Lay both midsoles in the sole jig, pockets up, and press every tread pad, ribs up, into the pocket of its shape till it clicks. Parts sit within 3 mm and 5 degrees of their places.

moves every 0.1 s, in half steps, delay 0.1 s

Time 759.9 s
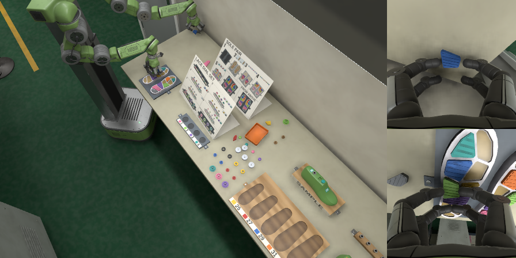C562 R399897567486598485574500433023t518481631i518519631m482506631r482494631e333833555 L472904672509598517412500548032t518524631i518476631m482476631r482524631e389841654

Rt500498500i500502500m500502500r500498500 Lt500497500i500505500m500505500r500495500
R499494499t500497500i500503500m500502500r500498500 Li500505500m500505500r500495500
R499490499t500496500i500504500m500503500r500497500 Lt500503500i500500499m500505500r500495500
R497492500t500493500i500508500m500512500r500488500 L497498500500502500500t500503499i500500499m500505500r500495500
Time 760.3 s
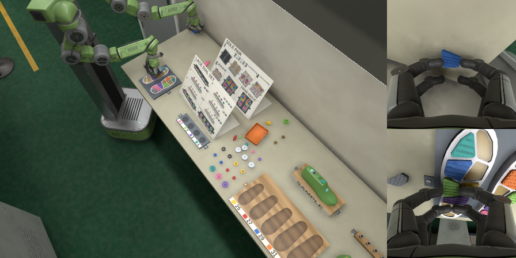C562 R399896567486598485574500433028t518478631i518522631m482508632r482492632e333832555 L472903672509598517412500548027t518522631i518479632m482482631r482518631e389841654

Rt500496499m500515499r500485499 Lm500505500r500495500
Rt500500499i500503499 Lm500505500r500495500
Ri500498499 Lm500505500r500495500
Rt500502500i500496500 Lm500505500r500495500
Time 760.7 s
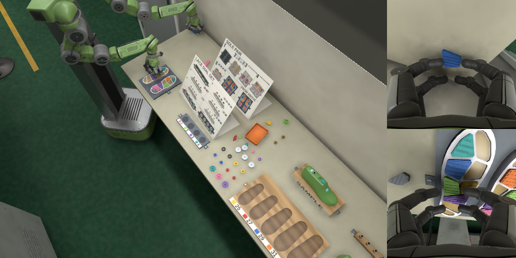C562 R399896567486598485574500433038t518474631i518528631m482521631r482479631e333832555 L472904672509598517412500548029t518524630i518479630m482487631r482513631e389841654

Lm500505500r500495500
Rt500501500i500498500 Lm500505500r500495500
Lt500495500i500501500m500501499r500499499
Lt500493499i500505498m500503497r500497497
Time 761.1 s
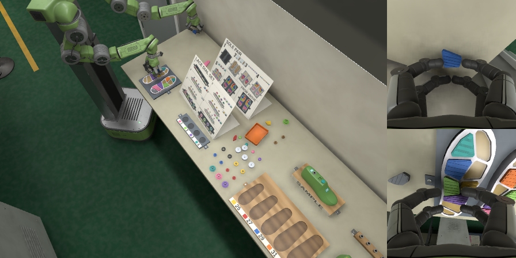C562 R399896567486598485574500433032t518476630i518524631m482524631r482476631e333832555 L472904672509598517412500548029t518524630i518479630m482493631r482507631e389841654

Lt500493500i500503500m500503499r500497499
R497498497t500503500i500496500m500497500r500503500 Lt500496500i500502500m500501500r500499500
R492498491t500505500i500495500m500495500r500505500 Lt500496499i500504498m500503499r500497499
R489498489i500495500m500495500r500505500 Lt500496498i500506497
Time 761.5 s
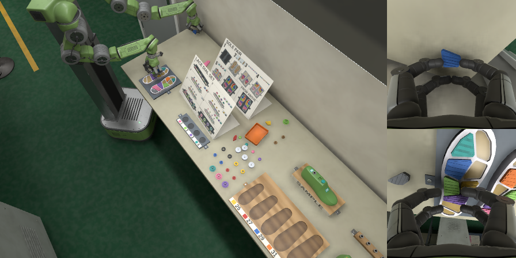C562 R399896567486598485574500433029t518478630i518522631m482523631r482478631e333832555 L472903672509598517412500548026t518520631i518478631m482493631r482507631e389841654

R490500493t500503500i500495500m500495500r500505500 Li500505497
Rt500502500i500495500m500495500r500505500 Li500505498
Rt500502500i500495500m500495500r500505500
R499500499t500503500i500495500m500495500r500505500
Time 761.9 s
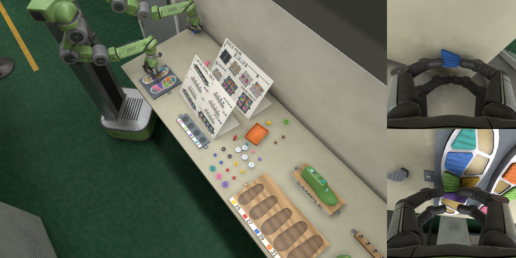C562 R398896566486598485574500433019t518482630i518517631m482517631r482483631e332832555 L472903672509598517412500548026t518520631i518478631m482494630r482507630e389841654

Rt500504500i500495500m500495500r500505500
R499502499t500504500i500496500m500495500r500504500
R497508500t500504500i500497500m500497500r500503500
R497514500t500504500
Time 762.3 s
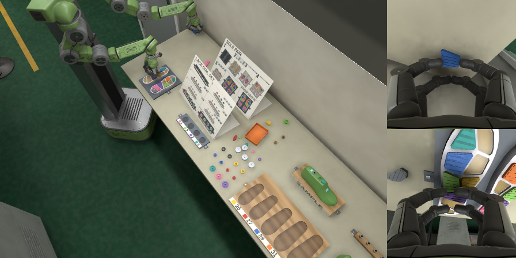C562 R398896566486598485574500433009t518486631i518511631m482511631r482489631e332832555 L472903672509598517412500548026t518520631i518478631m482494630r482507630e389841654

R496520499t500500499i500498499m500498499r500502499
R494530497t500501500i500496499m500496498r500504498
R492536497 L499500499
R489540497499500501500t500500502
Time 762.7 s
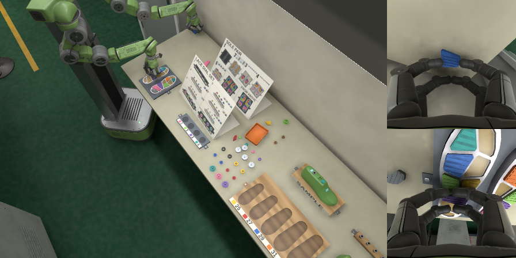C562 R398898566488598486574499433003t518489627i518508627m482508630r482492630e332833554 L472903672509598517412500548026t518520631i518478631m482494630r482507630e389841654

R489538497
hold
hold
R490524498i500499503 L503490500
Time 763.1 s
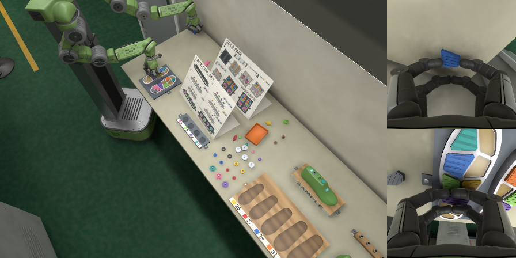C562 R398899566491599487574498433002t518489625i518507625m482507629r482493629e330834554 L471903672510598517412500548026t518520631i518478631m482494630r482507630e389841654

R490512498t500495505i500505505m500504501r500496501 L501478499
R492488497t500488505i500513505m500513501r500487501 L500460489500508500500
R492462494t500484505i500518505m500518501r500482501e506490503 L493448473500518500500
R499446482497498503500t500487503i500516503e506492500 L485444450500536500500e493496493
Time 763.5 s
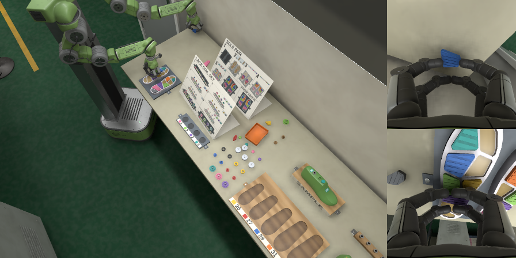C562 R398898566488598486574500433009t518486628i518510628m482511630r482489630e330833554 L472899671510598517414500550026t518520631i518478631m482494630r482507630e389841653

R505452462t500494501e509486497 L478454426500554500500e475512477
R516472431499496501500i500504500e513492493 L474472405500570500500e466520471
R526488404499494501500 L474488391500580500500e468518467
R532498384500492500500t500501500r500499500 L473498384500584500500e469514469
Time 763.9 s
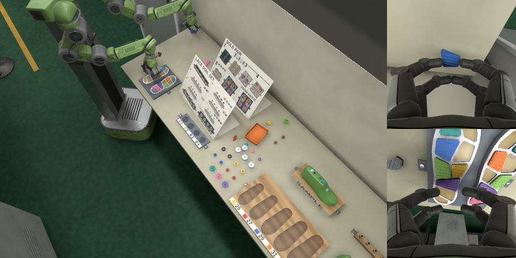C562 R399889558487598485575500434037t518473631i518526631m482525630r482475631e331831553 L468890656516598512438500579026t518520631i518478631m482494630r482507630e383843648

R532500373500492500500 L470502381499584501500e471510470
R527500367499492499500 L467500384499584501500e475506471
R517498371497492497500 L464500389499582501500e480504474
R500498397499492499500 L467500409500568500500e486502477
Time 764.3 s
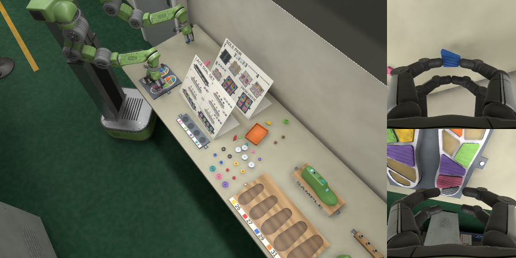C562 R407889528488598485579501439036t518474631i518526631m482526630r482474631e339835548 L462890628520598499504500600026t518520631i518478631m482494630r482507630e374846641

R482498425497494500500 L474498430500552500500e492500483
R474498439497496500500 L477498442497542500500e496498487
R471500445499496499500 L477500445497542500500
R467500454499496499500 L477500445499542501500
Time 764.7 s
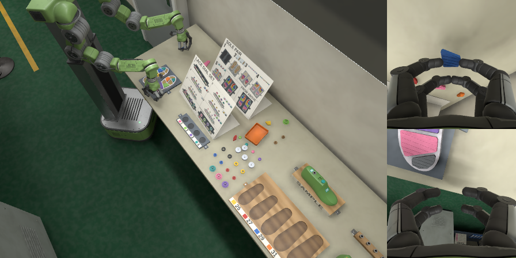C562 R404889512488598484581501442036t518474631i518526631m482526630r482474631e338836545 L457890613518598493539500592026t518520631i518478631m482494630r482507630e373846638

R461500466 L478500443500542500500
R458498471497498500500 L478498443500542500500
R458498471499496501500 L474498442500546500500
R463500477 L465498425499560501500
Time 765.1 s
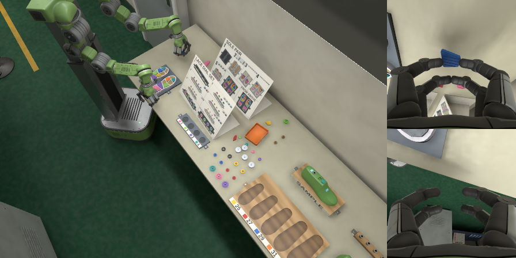C562 R396889504489598484583500444036t518474631i518526631m482526630r482474631e333838545 L452890601515598487566500575026t518520631i518478631m482494630r482507630e372845635

R472500483500498500500 L456500403499574501500
R483500491 L452498393499582499500
L449498393499586499500
L449498396499586501500
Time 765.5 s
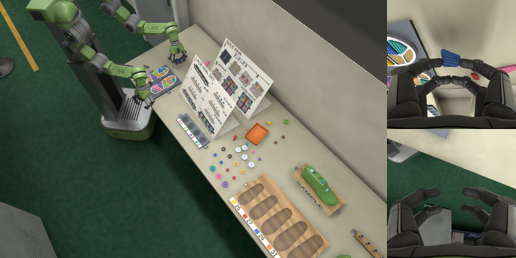C562 R391889500490598484584500445036t518474631i518526631m482526630r482474631e330839546 L443890581506598482595500533026t518520631i518478631m482494630r482507630e373843628

L449500402499584501500
L449500405499582501500
L451500410499580499500
L458504423499570499500
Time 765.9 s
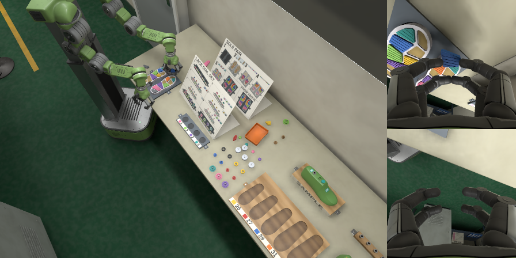C562 R391889500489598483584500445036t518474631i518526631m482526630r482474631e330839546 L432890559493598482595501470026t518520631i518478631m482494630r482507630e376837617

L467510440497554500500
L479516464497534500500
L489520486499518501500
L496516499
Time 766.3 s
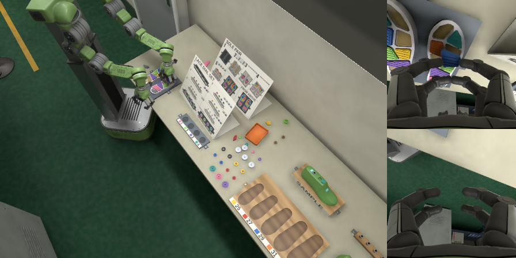C562 R391889499489598483584500445036t518474631i518526631m482526630r482474631e329839546 L425893545487598486575501434026t518520631i518478631m482494630r482507630e378832608

L499508501499500499500
hold
hold
L500498503
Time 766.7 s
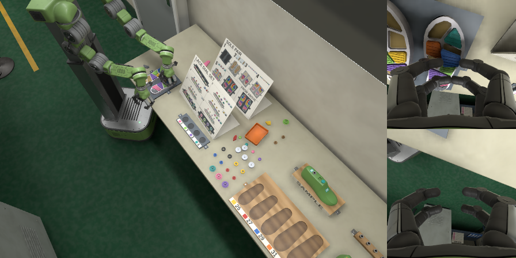C562 R391889500489598483584500445036t518474631i518526631m482526630r482474631e329839546 L424895545486598486573501432026t518520631i518478631m482494630r482507630e378832607

L500500503
hold
hold
R499498504 L499498504
R500498506 L497498506
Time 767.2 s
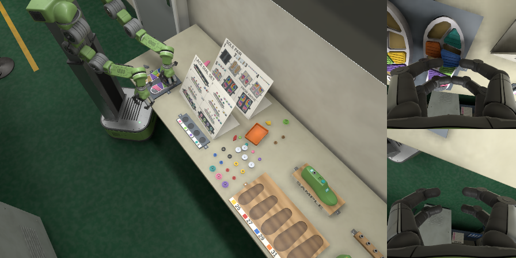C562 R391889500489598484584500445036t518474631i518526631m482526630r482474631e330839546 L425895545486598486573500432026t518520631i518478631m482494630r482507630e378832608

hold
hold
L500498503
hold
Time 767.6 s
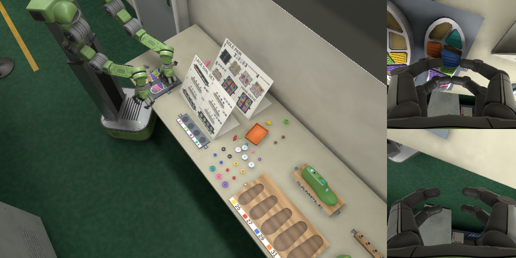C562 R391889500489598483584500445036t518474631i518526631m482526630r482474631e330839546 L425895545486598486573500432026t518520631i518478631m482494630r482507630e377833608

L501498501
L504500501500502500500
L504502501
L503504503
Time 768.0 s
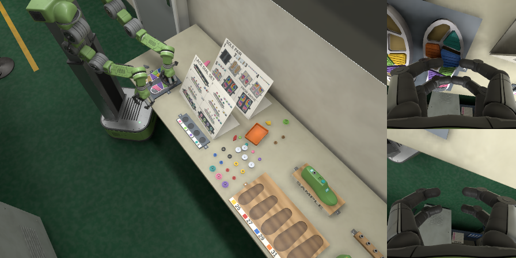C562 R391889500489598483584500445036t518474631i518526631m482526630r482474631e330839546 L426896545486598486573501431026t518520631i518478631m482494630r482507630e378832608

L500506503
L497506503
L497504503
hold
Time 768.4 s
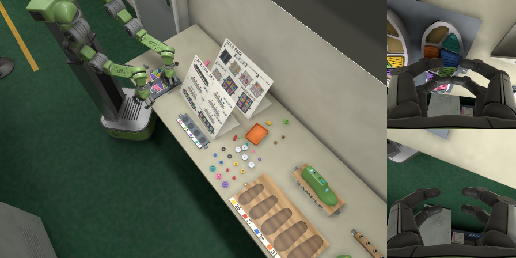C562 R391889500489598484584500445036t518474631i518526631m482526630r482474631e330839546 L426897545486598486573501431026t518520631i518478631m482494630r482507630e379832607

L499500501
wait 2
Lt500498499i500503499m500502499r500498499
L497500503499500499500t500499500i500501500m500501500r500499500
Lt500501500i500499500m500499500r500501500
L497498503t500502500i500498500m500498500r500502500
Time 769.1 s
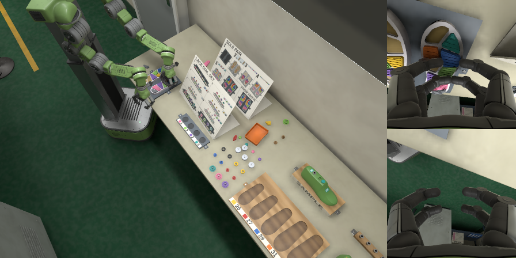C562 R391889500489598484584500445036t518474631i518526631m482526630r482474631e330839546 L426897545487598486573500431026t518520631i518478631m482494631r482507631e378832607

L499492501t500503500i500497501m500497500r500503500
L500488503t500503500i500496501m500497500r500503500
L500490503t500507500i500491500m500487500r500513500
Lt500505500i500493499m500484500r500516500
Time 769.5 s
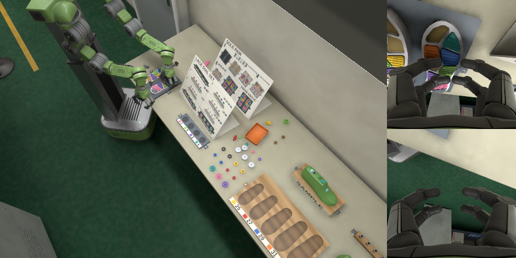C562 R391889500489598484584500445036t518474631i518526631m482526630r482474631e330839546 L426896545487598486573500431031t518523631i518476631m482491631r482509631e378832608

Lt500501499i500496499
Li500501499
Li500503500
Lt500492500m500503500r500497500
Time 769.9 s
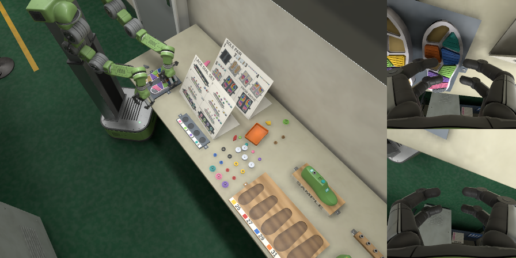C562 R391889500489598483584500445036t518474631i518526631m482526630r482474631e330839546 L426896545487598486573500431040t518526631i518470631m482476631r482524631e378832608

L493498501t500493500i500505500m500505500r500495500
L489498503t500496500i500505500m500505500r500495500
Lt500499500i500505500m500505500r500495500
Li500505500m500505500r500495500
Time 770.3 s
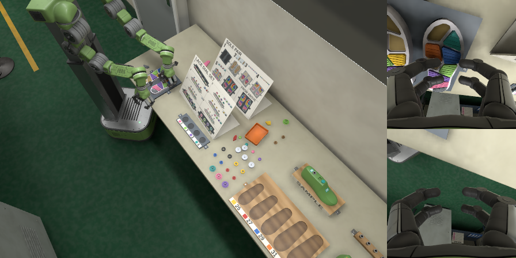C562 R391889500489598484584500445036t518474631i518526631m482526630r482474631e330839546 L425896545487598486573500431028t518519630i518476631m482480631r482520631e377833608

L499500501t500499500i500505500m500505500r500495500
Lt500498500i500505500m500505500r500495500
Lt500497500i500505500m500505500r500495500
L497500503t500496500i500505500m500505500r500495500
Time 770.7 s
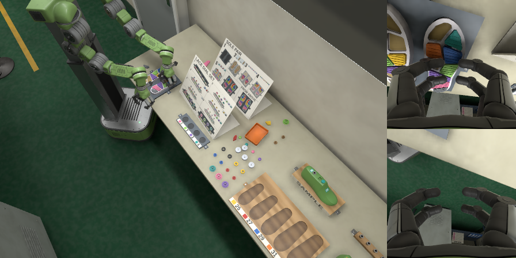C562 R391889500489598484584500445036t518474631i518526631m482526630r482474631e330839546 L425896545487598486573500431021t518518631i518481631m482486631r482515631e377833608

L499506504t500496500i500505500m500504500r500496500
L499512504t500496500i500505500
L497520503t500496500i500505500
L496528504t500497501
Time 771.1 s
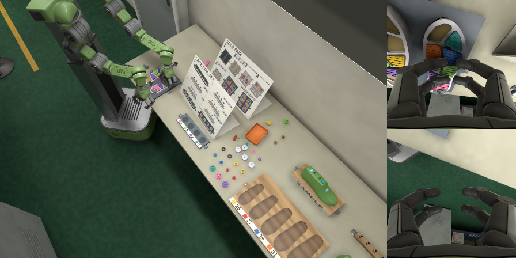C562 R391889500489598483584500445036t518474631i518526631m482526630r482474631e330839546 L425897545487598485573500431011t518513630i518487630m482490631r482510631e377833608

L493536507t500502501i500500501m500502499r500498499
L493542510t500502501i500500501m500504498r500496498
L493540510
hold
